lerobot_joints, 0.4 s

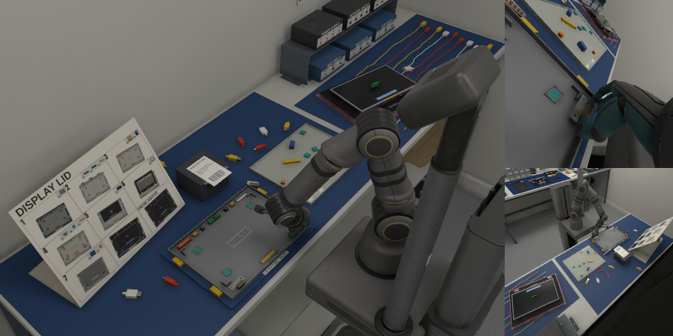R joints -36 11 1 138 -33 61 152, 290 60 16, 0 0 -100, -1 -100 0, 11, tips 14 23 91, 15 55 92, 5 38 53. Torso joints 538. Base. Camera -251 888 1169, 48 -56 -68, -76 -65 0
{"j1.pos": -36.2, "j2.pos": 10.5, "j3.pos": 0.9, "j4.pos": 137.6, "j5.pos": -33.0, "j6.pos": 61.2, "j7.pos": 151.8, "grip.pos": 14, "thumb_x.pos": 14.3, "thumb_y.pos": 22.7, "thumb_z.pos": 90.6, "index_x.pos": 15.1, "index_y.pos": 54.7, "index_z.pos": 92.0, "middle_x.pos": 5.5, "middle_y.pos": 37.9, "middle_z.pos": 52.7, "t1.pos": 537.6, "forward.pos": 0.0, "left.pos": 0.0, "turn_left.pos": 0.0}

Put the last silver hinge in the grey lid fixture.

{"j1.pos": -36.2, "j2.pos": 11.3, "j3.pos": 0.9, "j4.pos": 137.6, "j5.pos": -33.3, "j6.pos": 60.6, "j7.pos": 152.2, "grip.pos": 0, "thumb_x.pos": 15.5, "thumb_y.pos": 31.6, "thumb_z.pos": 86.7, "index_x.pos": 16.6, "index_y.pos": 45.0, "index_z.pos": 87.3, "middle_x.pos": 5.5, "middle_y.pos": 37.9, "middle_z.pos": 52.6, "t1.pos": 537.5, "forward.pos": -0.1, "left.pos": 0.0, "turn_left.pos": 0.0}
